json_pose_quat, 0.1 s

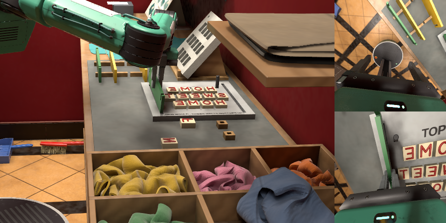R 465 -344 73, -4 8 -100, 88 -47 -7, 9. L 359 83 284, 0 0 -100, 17 -99 0, 110. Base. Camera -551 -1677 636, 58 73 -37, 79 -61 4
{"right": {"position": [0.465, -0.344, 0.073], "rotation": [0.042, -0.857, -0.513, -0.003], "gripper": 0.009}, "left": {"position": [0.359, 0.083, 0.284], "rotation": [0.001, 0.997, 0.083, -0.002], "gripper": 0.110}, "base": [0.000, 0.000, 0.000]}

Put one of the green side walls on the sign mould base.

{"right": {"position": [0.464, -0.353, 0.071], "rotation": [0.044, -0.857, -0.513, -0.007], "gripper": 0.000}, "left": {"rotation": [0.001, 0.997, 0.083, -0.001]}}
